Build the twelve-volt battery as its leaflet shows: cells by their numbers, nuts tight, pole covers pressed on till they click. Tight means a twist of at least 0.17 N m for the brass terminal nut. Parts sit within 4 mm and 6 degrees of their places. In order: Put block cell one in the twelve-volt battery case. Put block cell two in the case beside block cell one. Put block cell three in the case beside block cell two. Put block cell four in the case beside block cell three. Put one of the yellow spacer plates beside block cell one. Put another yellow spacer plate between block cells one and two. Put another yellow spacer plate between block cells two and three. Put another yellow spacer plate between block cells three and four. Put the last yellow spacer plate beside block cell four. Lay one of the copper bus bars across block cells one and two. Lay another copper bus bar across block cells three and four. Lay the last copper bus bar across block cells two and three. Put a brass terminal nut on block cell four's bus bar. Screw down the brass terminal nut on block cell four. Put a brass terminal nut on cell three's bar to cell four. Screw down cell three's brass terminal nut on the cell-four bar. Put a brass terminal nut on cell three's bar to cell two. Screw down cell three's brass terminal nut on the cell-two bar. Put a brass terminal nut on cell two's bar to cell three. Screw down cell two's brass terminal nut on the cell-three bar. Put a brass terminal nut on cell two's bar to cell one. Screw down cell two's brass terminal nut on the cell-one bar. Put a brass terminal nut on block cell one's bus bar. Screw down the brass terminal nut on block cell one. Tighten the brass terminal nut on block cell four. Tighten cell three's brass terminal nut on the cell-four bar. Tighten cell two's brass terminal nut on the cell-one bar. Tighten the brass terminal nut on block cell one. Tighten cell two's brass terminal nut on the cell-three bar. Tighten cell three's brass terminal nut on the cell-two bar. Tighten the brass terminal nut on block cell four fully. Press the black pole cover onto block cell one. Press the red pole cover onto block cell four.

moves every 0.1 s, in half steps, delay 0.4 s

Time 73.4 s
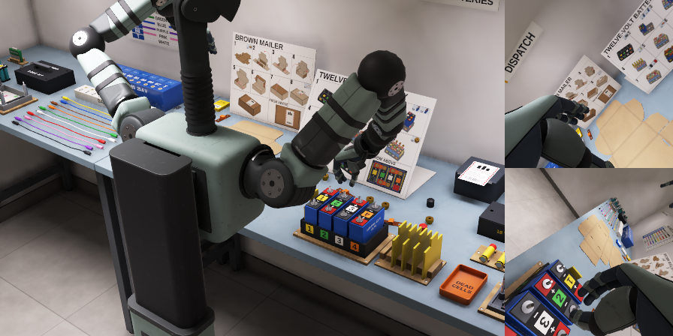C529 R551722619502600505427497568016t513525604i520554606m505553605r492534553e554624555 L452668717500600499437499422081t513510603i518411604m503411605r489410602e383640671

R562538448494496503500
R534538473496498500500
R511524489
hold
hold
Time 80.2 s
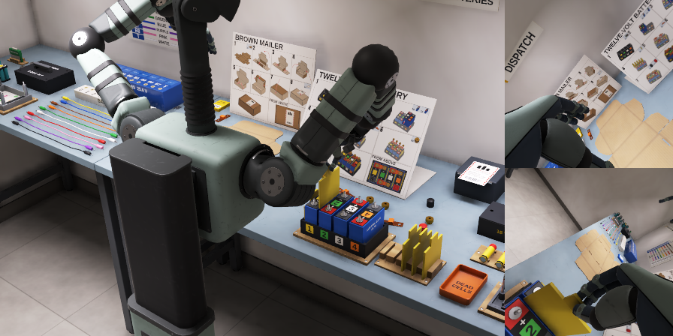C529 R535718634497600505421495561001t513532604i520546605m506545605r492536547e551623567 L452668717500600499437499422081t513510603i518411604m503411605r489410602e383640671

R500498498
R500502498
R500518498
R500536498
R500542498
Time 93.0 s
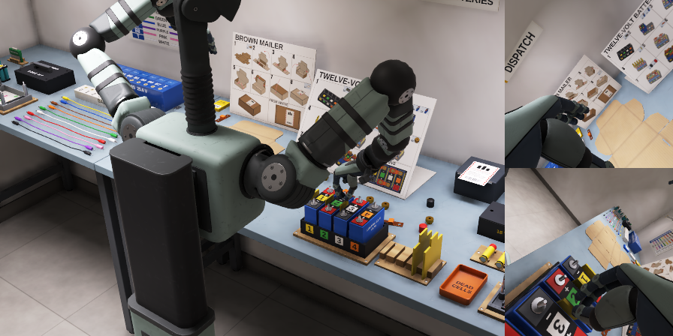C529 R545732626494600502424494565005t513530604i520548606m506548605r492537546e560631567 L452668717500600499437499422081t513510603i518411604m503411605r489410602e383640671

R593484419498500496500r500499504
R593496419498498496500
R593508419498498496500
R586522426498498496500r500500501
R571532437i499499500
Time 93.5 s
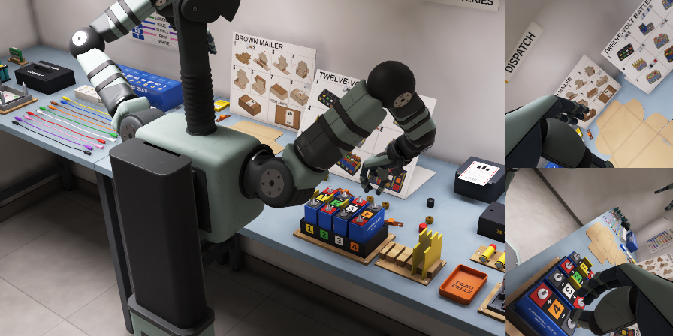C529 R565722608496600502424496565015t513526604i520554606m506553605r492534554e557627552 L452668717500600499437499422081t513510603i518411604m503411605r489410602e383640671

R546538458
R524536478500500498500
R507522491
hold
hold
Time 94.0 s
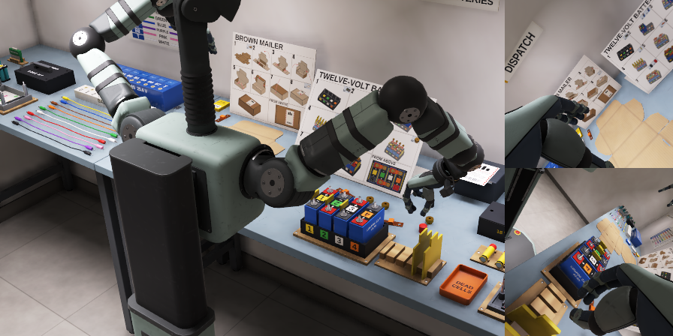C529 R586728591497600501423498564015t513526604i520553606m506553605r492534555e563634548 L453668717500600499437499422081t513510603i518411604m503411605r489410602e383640671

hold
hold
hold
hold
R498498500
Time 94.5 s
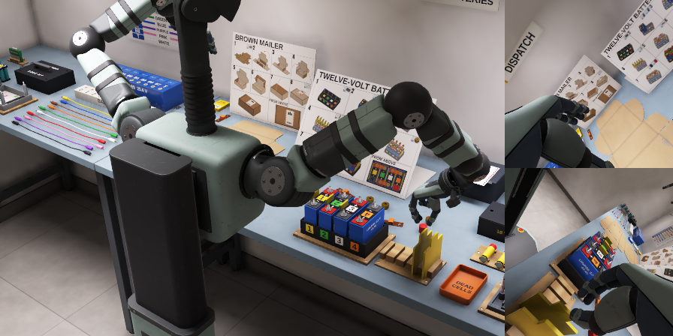C529 R587731590498600501423498564014t513526604i519553606m506553605r492534555e564636549 L452668717500600499437499422081t513510603i518411604m503411605r489410602e383640671

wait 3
R500520500
R498540500500498498500
R498542500e519526508
R498532498500500500500
R500518498
hold
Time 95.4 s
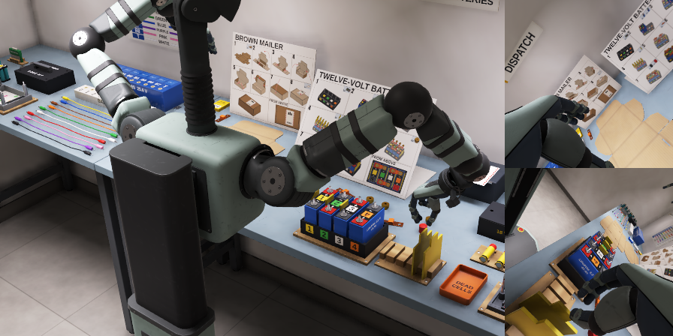C529 R587734590498600500423498563014t513526604i519553606m506553605r492534555e566638550 L452668717500600499437499422081t513510603i518411604m503411605r489410602e383640671

R498498498
hold
hold
hold
Rt500503500i500496500m500496500
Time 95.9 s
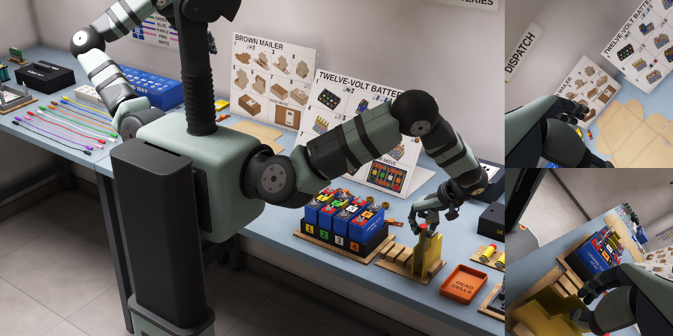C529 R587740590498600500422499563014t513526604i519553606m506553605r492534555e568641551 L452668717500600499437499422081t513510603i518411604m503411605r489410602e383640671

Rt500504500i500494500m500495500
Rt500504500m500495500
Rt500504500i500494500m500494500
Rt500504500i500494500m500494500
Rt499504500m500494499
Rt500502499i500497499m499499499
